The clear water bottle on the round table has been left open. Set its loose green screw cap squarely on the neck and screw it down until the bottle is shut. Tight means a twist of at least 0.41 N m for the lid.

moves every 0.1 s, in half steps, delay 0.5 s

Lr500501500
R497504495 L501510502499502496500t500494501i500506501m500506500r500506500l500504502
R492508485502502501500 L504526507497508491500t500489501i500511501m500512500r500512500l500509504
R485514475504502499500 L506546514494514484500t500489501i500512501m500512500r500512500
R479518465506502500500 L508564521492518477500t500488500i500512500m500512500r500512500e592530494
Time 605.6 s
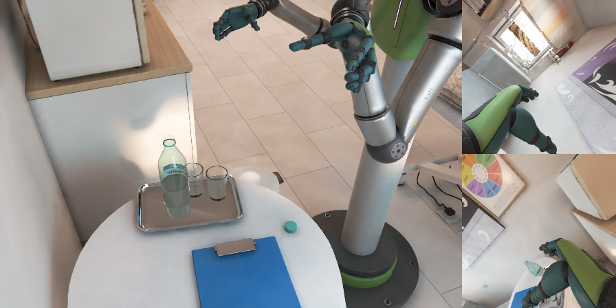C539 R502623546501514401400504499096t515488623i521606624m504606625r487607622l472604602e595660618 L535575404422505438438504578096t515512623i521394624m504394625r487393622l472396602e590653445

R477522460508504500500 L510574524489520474500t500498500i500501500m500501500r500506500l501505503e607526490
R477524458508504500500 L510576524490520472500t500486500i500506500m500503500r500505500l501507503e611520492
R477522458506504500500 L508576523492520472500t500497500i500502500m500503500l501507503e609512491
R477522458506504500500 L508576523492522472500t500496500i500504500m500505500r500503500l500504501e607502490
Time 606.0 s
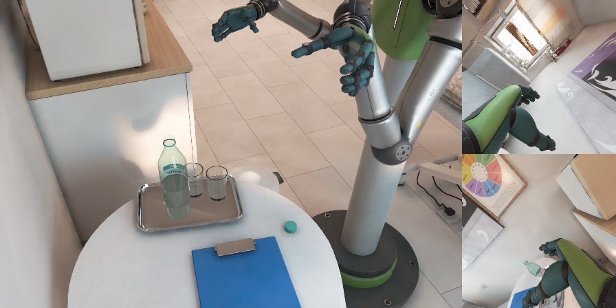C539 R500624544501515401400503500096t515488623i521606624m504606625r487607622l472604602e595660617 L535579405420508441442508581085t515504624i521404626m504403625r487402622l472402605e594654446

R477522458508504500500 L506578521490522472500i500499500m500501500e606494488
R475524459508504500500 L504578522490522472500t501482499i500508500m500504500e600486486
R475524459506504500500e478498475 L506576523490520472500t499500500i500501500m500502500e590480485
R477522458506504500500e474494490 L510574524492522472500t500492499i500505499m500505499e586474484
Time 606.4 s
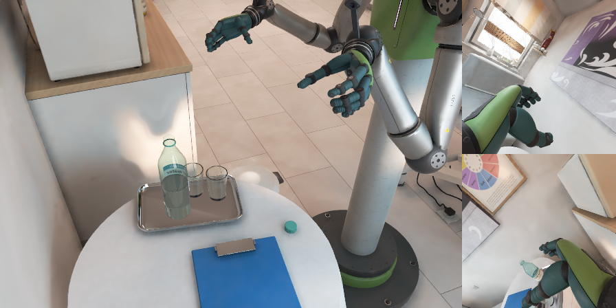C539 R495629535499521402400503502096t515488623i521606624m504606625r487607622l472604602e590661611 L537596410415521452457525587067t515492625i521412626m504409625r488412622l473409609e615660444

R477522458508504500500e470490495 L511574526492522472500t499509500i500498500m500501500l500500499e579470480
R477522460508504500500e470490497 L509574526492522472500i500498500e569468479
R475524459508504500500e473492486 L507578525490522470500t500507500l500500499e559466478
R477524460506504500500e475492478 L505576525490522470500m500499500l498494498e547466476
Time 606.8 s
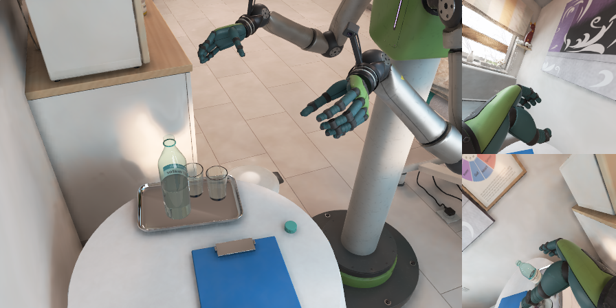C539 R490634526496526403400503505096t515488623i521606624m504606625r487607622l472604602e586662603 L538613416414536464478538590053t516483625i521417626m504414625r488414622l473415610e638659442

R477522458506502500500e472490481 L505576525490522472500l498493498e539468476
R475522457508504500500e469488486 L505576525492520472500e531468474
R475524459508504500500e469486486 L505576525492520472500e523470473
R477522458506504500500e469486484 L506576523490522472500l500500499e514474473
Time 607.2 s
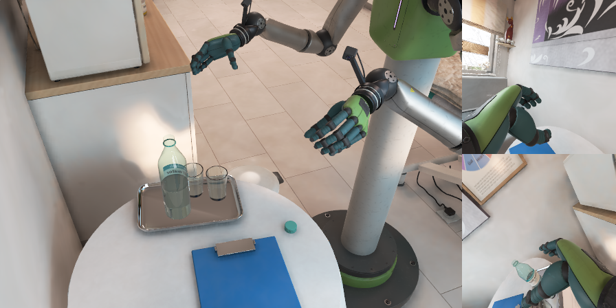C539 R485639517493531405400503508096t515488623i521606624m504606625r487607622l472604602e580660602 L540630422418552474501547589060t515490625i521415626m504415625r488414622l474419611e655653438

R477522458506504500500e468484482 L505576525490522472500e508476473
R477522458508504500500e468484480 L505578525492522472500e500480473
R475524457508504500500e468482476 L505578525492520470500l499493498e493484475
R475524459506504500500e474486469 L505576525490520472500e487488475
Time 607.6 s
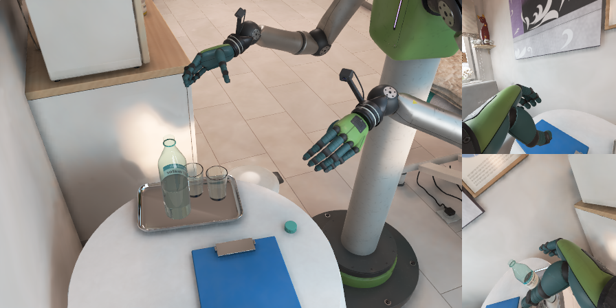C539 R480645508491536407401502510096t515488623i521606624m504606625r487607622l472604602e574657598 L542647427427566482525550583062t515491624i521415626m504415625r488414622l473416611e663646433

R477524460506504500500 L505576526490522472500
R477522458508504500500 L505578526492522470500
R477522458508504500500 L505576526492520472500l500500499
R475524459508504500500 L503578526492522472500e471502485
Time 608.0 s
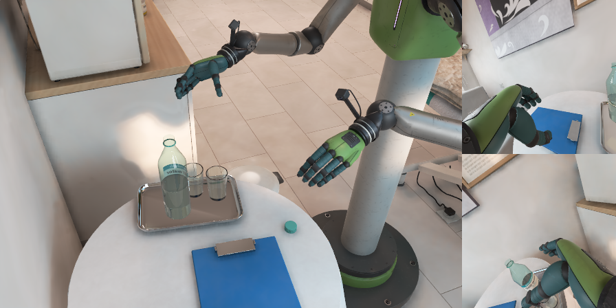C539 R474650499489541410401501513096t515488623i521606624m504606625r487607622l472604602e567654594 L543665433440579487548548573062t515491624i521415626m504415625r488414622l474419611e665641428

R479520465506502500500 L504568522493518475500e471502485
R485516473504502499500 L504550516493514481500l498494498
R490508484 L503530511495508488500
R496504493 L501512504499504496500
